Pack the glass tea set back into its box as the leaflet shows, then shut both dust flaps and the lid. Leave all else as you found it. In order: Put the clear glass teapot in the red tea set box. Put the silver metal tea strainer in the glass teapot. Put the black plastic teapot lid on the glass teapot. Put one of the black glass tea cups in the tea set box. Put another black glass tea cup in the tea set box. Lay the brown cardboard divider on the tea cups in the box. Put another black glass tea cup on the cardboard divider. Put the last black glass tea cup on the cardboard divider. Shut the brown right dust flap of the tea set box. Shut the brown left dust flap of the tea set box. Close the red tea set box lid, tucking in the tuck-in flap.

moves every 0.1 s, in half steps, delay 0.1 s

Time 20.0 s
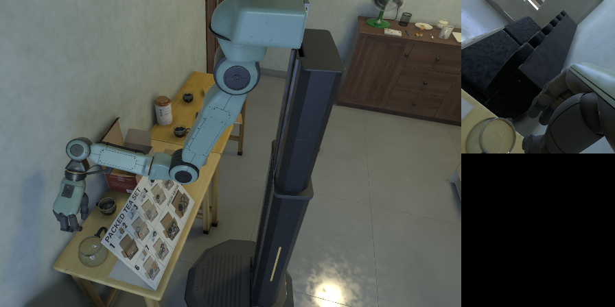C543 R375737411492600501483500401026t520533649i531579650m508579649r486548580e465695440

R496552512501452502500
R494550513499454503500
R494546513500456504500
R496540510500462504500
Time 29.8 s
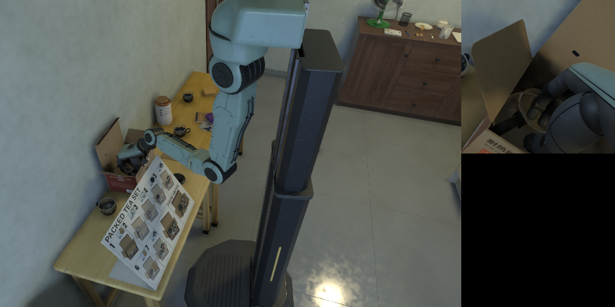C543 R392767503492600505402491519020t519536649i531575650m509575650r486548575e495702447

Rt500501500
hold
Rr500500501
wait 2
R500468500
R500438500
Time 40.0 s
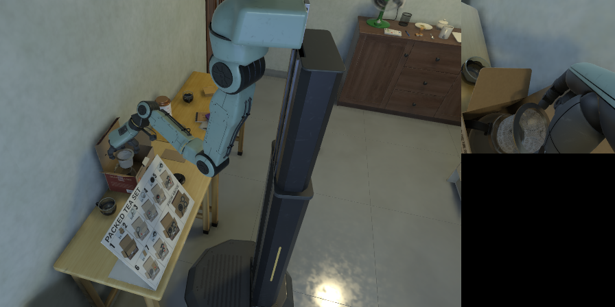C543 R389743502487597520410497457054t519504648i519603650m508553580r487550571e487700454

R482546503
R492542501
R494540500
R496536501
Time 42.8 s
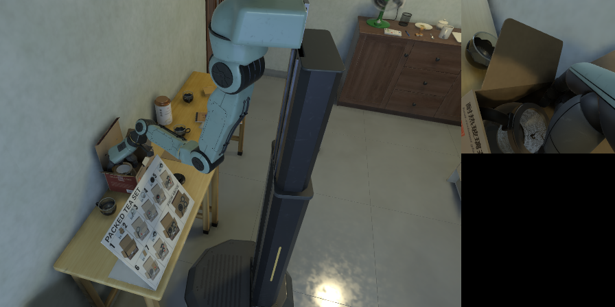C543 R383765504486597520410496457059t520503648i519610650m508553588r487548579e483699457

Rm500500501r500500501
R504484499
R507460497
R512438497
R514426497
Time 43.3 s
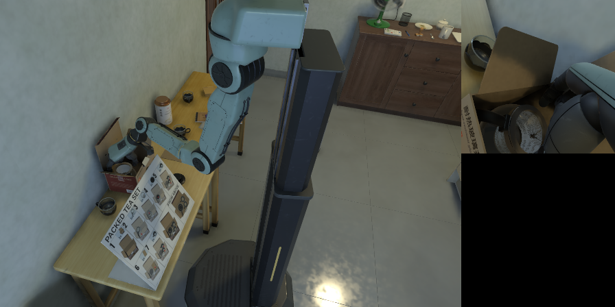C543 R384761503486597520410496457059t520503648i520610650m508553589r487549580e484699456

R522422496
R534420493
R554438496495504498500
R578470501488514492500
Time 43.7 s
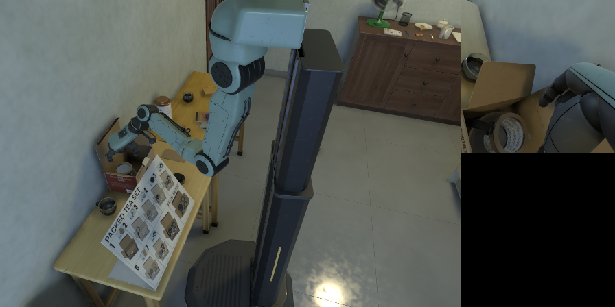C543 R389743502486597520410496457059t520503648i520610650m508553589r487549580e488700453

R594500508481524490500t500505500i500495500
R602526513477530490500t500507500i500491500
R604542517474532489500t500507500i500493500
R601546516472532490500t500506500i500494500
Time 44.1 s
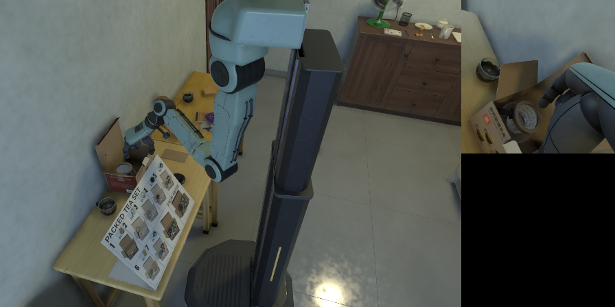C543 R409742503493599510404496473053t520507648i520605650m508553589r487549580e497702448

R597554517471532492500t500505500i500496500
R591568518472532494500i500496500
R578574516474530495500t500505500i500494500m500500497r500500497
R562572516480528497500t500501500i500499500m500500501r500499500
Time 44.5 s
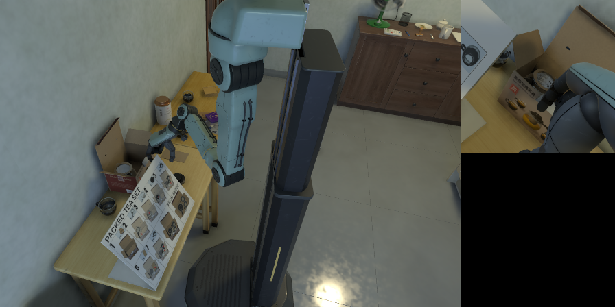C543 R431754507498599489400498497043t520513648i520598650m508553589r487549580e503702443

R548562513484522498500m500500501r500500501
R534546510488516498500
R517528506493510499500
R507512501
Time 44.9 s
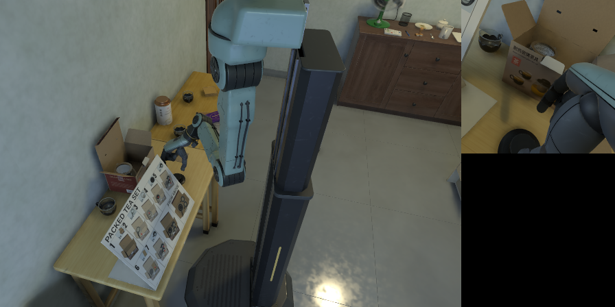C543 R442767509496597476401499515041t520515648i520597650m508553589r487548580e503702443

hold
R500500500
hold
R500510500
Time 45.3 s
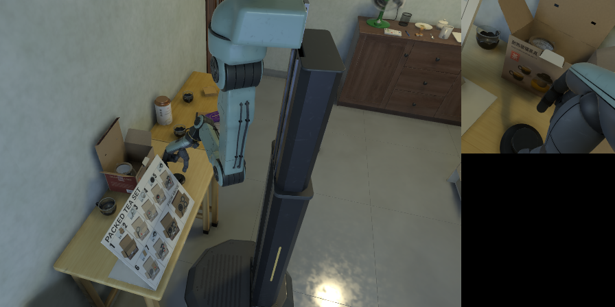C543 R443769509496597475401500516041t520514648i520597650m508553589r487549580e503702443

R500530500
R500544500
R500548500
R500542500
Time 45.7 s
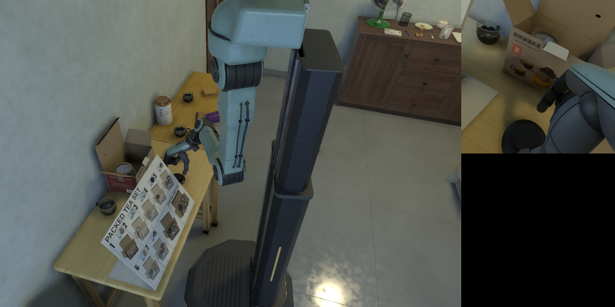C543 R443774509496597474401500516041t520514648i520597650m508553589r487549580e503702444

R500534500
R500522500
hold
hold
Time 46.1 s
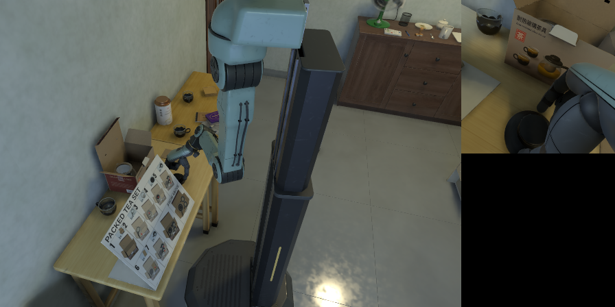C543 R443782509496597474401500516041t520514648i520597650m508553589r487549580e502702446

R502500499t500502500i500498500
Rt500505500i500495500
R500500500
Rt500505500i500496500
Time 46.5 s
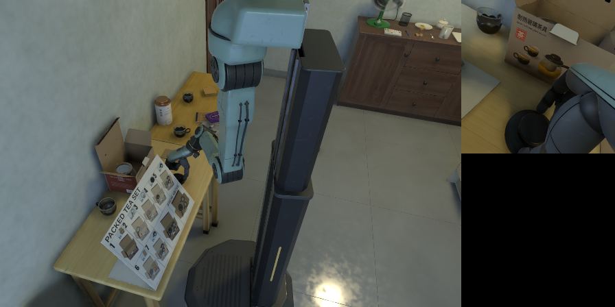C543 R443782509496597475401500516037t520517648i520594650m508553589r487549580e502702446

Ri500496500
Rt500503500i500496500
Rt500503500i500496500
Rt500503500i500496500
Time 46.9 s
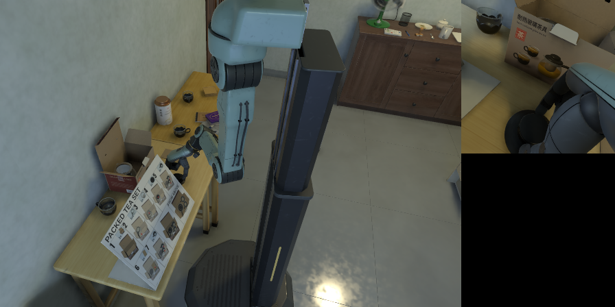C543 R443782509496597475401500516030t520521648i520589650m508553589r487549580e502702446

Rt500504500i500496500
Ri499500500
Ri500498500r500500499
Rt501507499i501492499m500500496r500500497
Rt501511498i502487498r500500496
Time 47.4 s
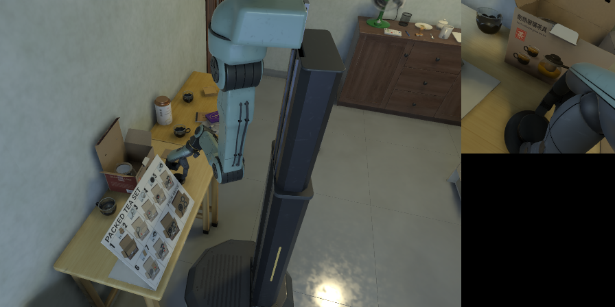C543 R443782509496597475401500516027t520524648i520588650m508553589r487549580e502702446

Ri501489498m500500496
Rt500513498i501488498m500500496r500500497
Rm500500496r500500497
Rm500500496r500500497
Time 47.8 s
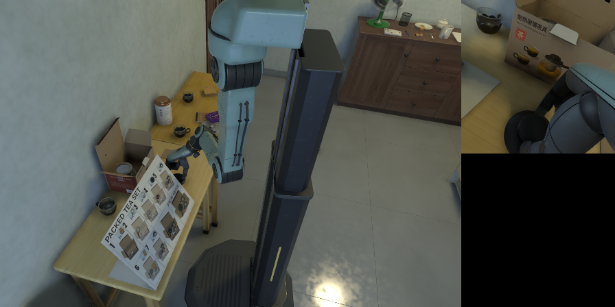C543 R443782509496597475401500516025t520525648i520586650m508553584r487549576e502702446

R500496500t501512498m500500496r500501497
R500472500i502487497m500500496r500501497
R497444499500502500500
R485422495500508500500m500501497r500501497
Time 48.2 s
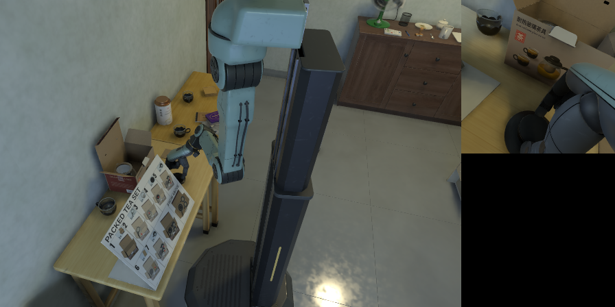C543 R443780509496597475401500516025t519525648i520586650m508553579r487549571e503702445

R469408493498516501500
R456402492498522501500
R445402492497524499500r500501498
R432408491498528501500
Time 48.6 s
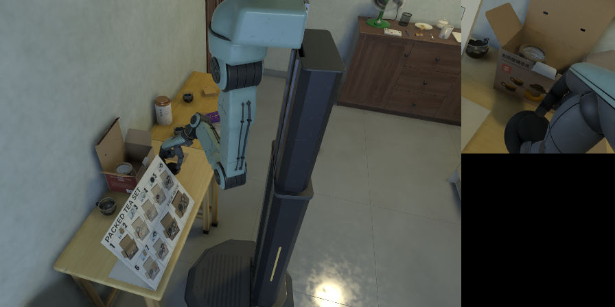C543 R437760508493597476404500527026t519525648i520585650m508554576r487550569e505702439

R419418491500530500500
R406436492500532500500
R395458495499536503500
R390488494499538503500
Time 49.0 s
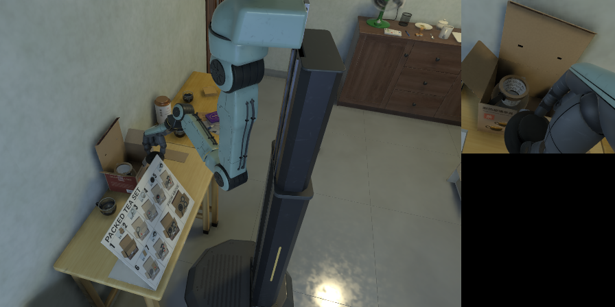C543 R419742506489597478413501549026t519525648i520585650m508554576r487551567e504702440

R390510494501538502500
R400526492501534502500
R414530495501528502500
R436526497501520502500
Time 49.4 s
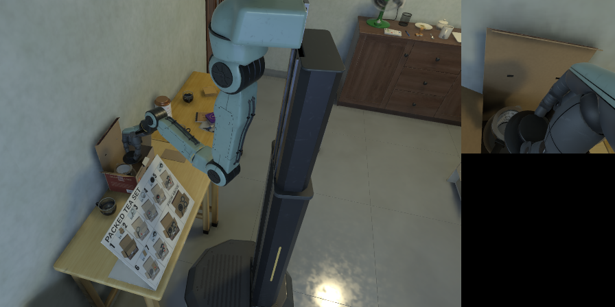C543 R395743505483597481430501571026t519525648i520585650m508554576r487551567e497702446

R457518500501512502500
R478510500501506502500
hold
hold
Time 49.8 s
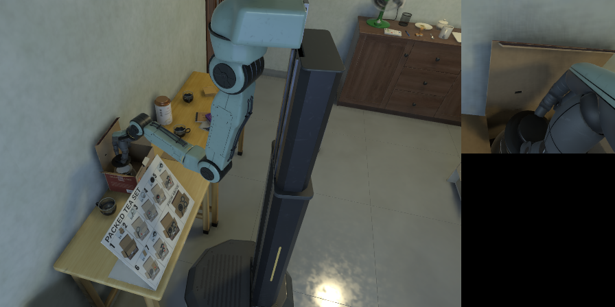C543 R384747504480597483438501578026t519525648i520585650m508554576r487551567e490701448

hold
hold
hold
R500520500
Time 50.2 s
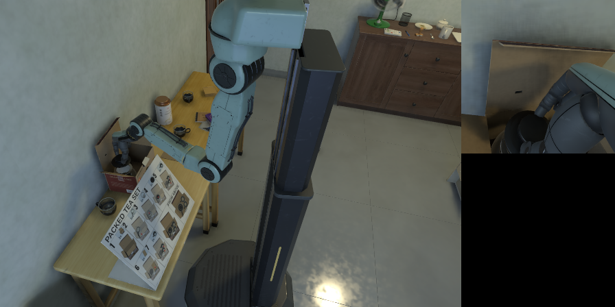C543 R384747504480597484438500578026t519525648i520585650m508554576r487551567e491701448

R500536500
R500536500
R500530500
R502524499
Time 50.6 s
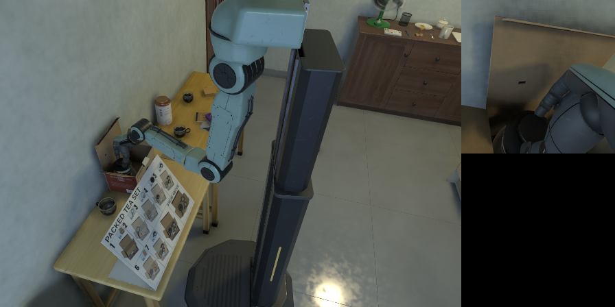C543 R384754504480597483438500578026t519525648i520585650m508554576r487551567e491701448

R502520499
R500518500
R500516500
R500510500
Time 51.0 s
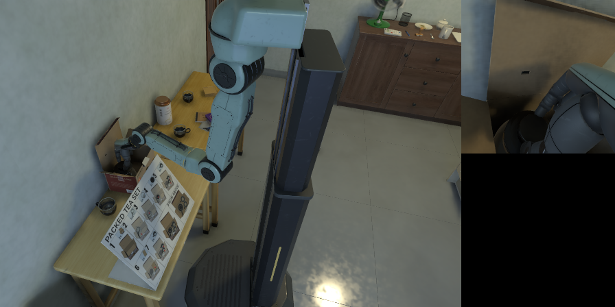C543 R384758504480597484438500578026t519525648i520585650m508554576r487551567e491701448

hold
hold
R500500500
hold
hold
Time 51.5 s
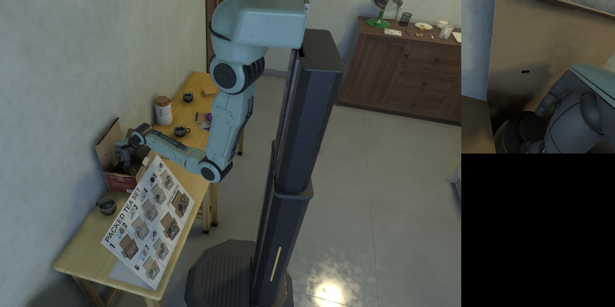C543 R384758505480597483438500578026t520525648i520585650m508554576r487551567e491701448

hold
R500500500
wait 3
Rt501512498i501489498
Rt501506499i501495499
Rt500499500i501500500
Ri500501500
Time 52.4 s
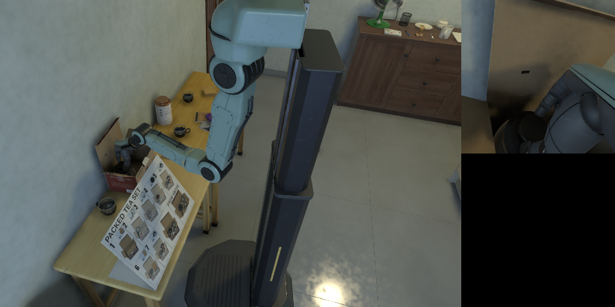C543 R384758505480597484438500578026t520524648i520586650m508554576r487551567e491701448

Rt500499500
Rt500499500
Rt500499500i500501500
Rt500496500i500504500
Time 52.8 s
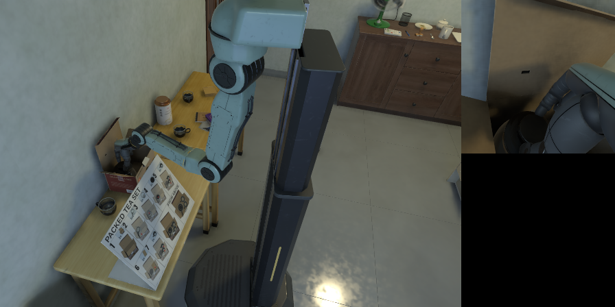C543 R384758505480597484438500578029t520522648i520587650m508554576r487551567e491701448

hold
Ri500502500
Rt500499500i500501500m500499503r500499503
Ri500501500m500499508r500497507
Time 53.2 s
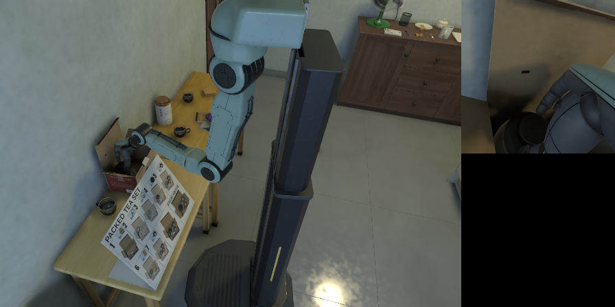C543 R384758505480597484438500578034t520519648i520591650m508554576r487551567e491701448

Rm500498509r500498509
Ri500501500m500499508
Rt500501500m500500506r500500505
Rr500500504
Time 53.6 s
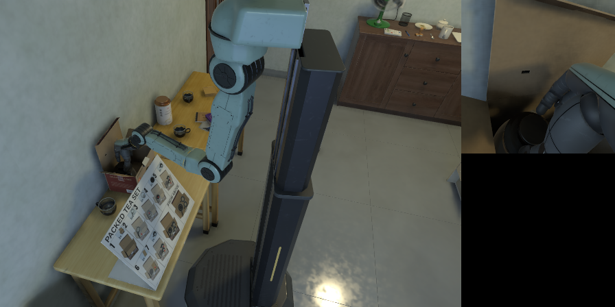C543 R384758505480597484438500578034t520519648i520592650m508552586r487549576e491701448

R500486500
R502464499r500500501
R502446488502502499500
R503438471503506497500
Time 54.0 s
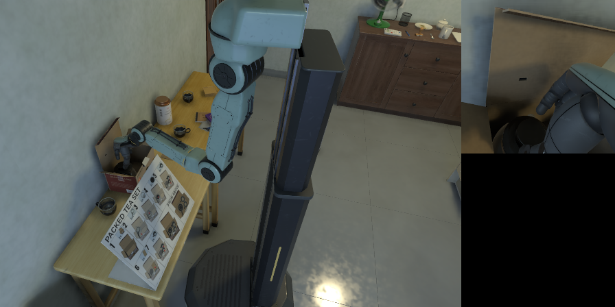C543 R384753504480597484438500578033t520520648i520592650m508552589r487549580e491701448

R505442453506508493500
R506454439507510491500
R505470442507510491500
R504482455505508491500
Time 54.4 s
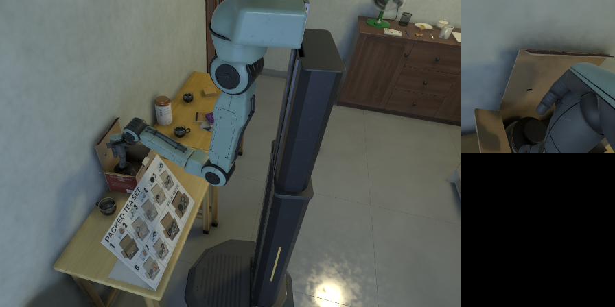C543 R386742494483598490444499583033t520520648i520592650m508552589r487549579e494702444

R502492473
R500498489
hold
hold
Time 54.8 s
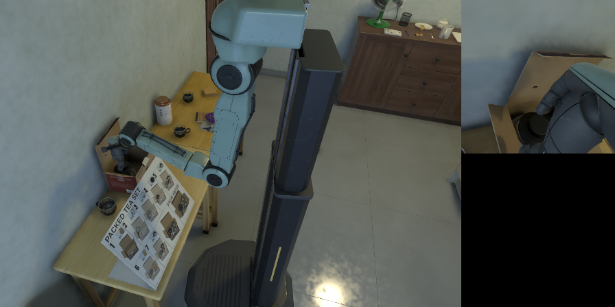C543 R386740489486599492446499584033t520520648i520592650m508552589r487549579e494702443

Ri500501500
Rt500496501i501506501m499500506
Rt500485502i504515502m498507528
Rt500475500i505526500m498535552
Rt500474498i507521499m501562550
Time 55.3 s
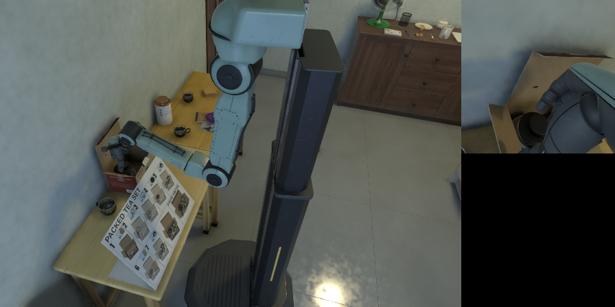C543 R386740489486599492446499584051t519510650i523605651m506554609r487549579e494702443

Rt500482498i505512499m503557529
Ri505507499m501533507
Ri503504499m500518500
hold
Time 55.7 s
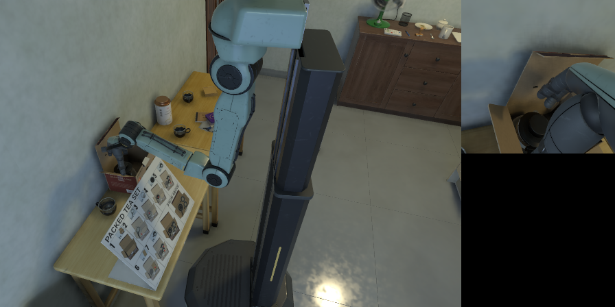C543 R386740489486599492446499584114t520487647i530624650m509617650r487549579e494702443

Rt500499500
Rm500502500
hold
hold
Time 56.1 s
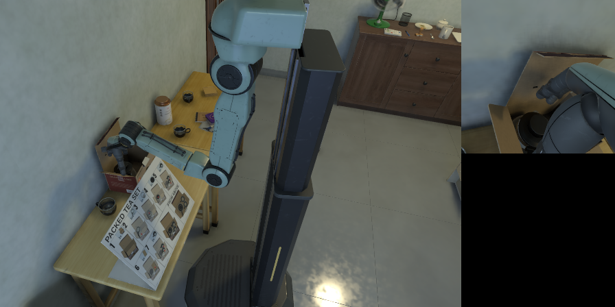C543 R386740489486599492446499584115t519487647i530622650m508626650r487549579e494702443

R507480476504506494500t500502501i500499500m500498500
R512464450507510491500t500505501i500496500m500494500
R502470430510512487500t500509501i501494499m500491500
R490486416510516483500t500511501i501495498m500490500
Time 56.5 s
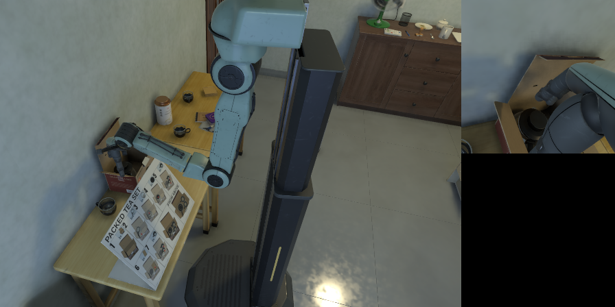C543 R388735482490599496450498587110t519489648i530616652m508622650r487549579e494702442

R477500410510518481500t500510500i501496498m500489500
R464520409509520479500t500507499i500495499m500489500
R456536412510520477500t500505499i500493500m500489500
R460548432507516480500t500507500i500490500m500489500
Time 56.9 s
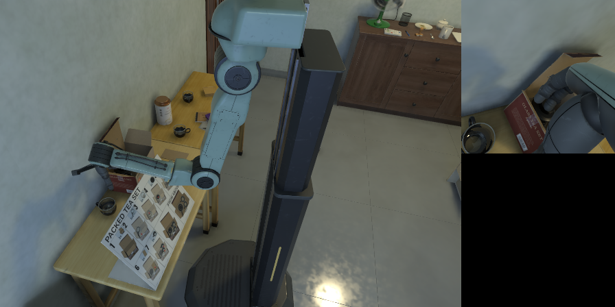C543 R383737463504600505463496593087t520502649i531609650m508608650r487549579e483700439

R471558454505512485500t500509500i500489500m500489500
R476564467504512488500t500510500i500489500m500490500
R479564480504512490500t500510500i500490500m500490500
R483562494503510490500t500510500i500490500m500489500
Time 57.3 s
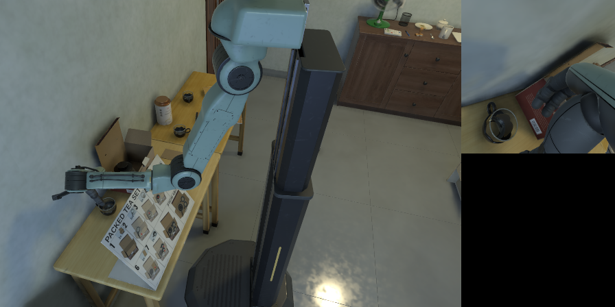C543 R377751453517598510473495596063t520513649i531596650m508594650r487549579e466695433

R487562501503508490500t500510500i500489500m500489500
R492554507501508491500t500510500i500489500m500494500
R496540510501508493500t500510500i500495500m500495500
R499522509t500510500i500495500m500496500
